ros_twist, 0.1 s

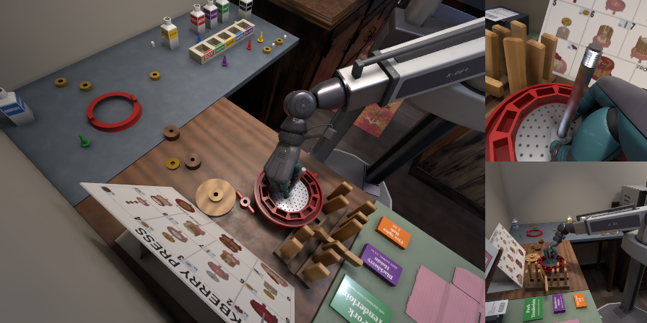R 457 -384 67, 12 40 -91, 94 -33 -2, 4, tips 15 29 121, 15 65 123, 7 32 76, -8 29 72, -16 29 63. Base. Camera 775 -471 641, -53 -9 -85, -33 94 10

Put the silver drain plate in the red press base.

twist: {linear: {x: -0.014, y: -0.014, z: -0.001}, angular: {x: 0.00, y: 0.00, z: 0.00}}
gripper: {position: 0.000}
thumb: {thumb_x: 0.000, thumb_y: 0.000, thumb_z: 0.000}
index: {index_x: 0.000, index_y: 0.000, index_z: 0.000}
middle: {middle_x: 0.000, middle_y: 0.000, middle_z: 0.000}
ring: {ring_x: 0.000, ring_y: 0.000, ring_z: 0.000}
little: {little_x: 0.000, little_y: 0.000, little_z: 0.000}
cmd_vel: {linear: {x: 0.000, y: 0.000}, angular: {z: 0.00}}
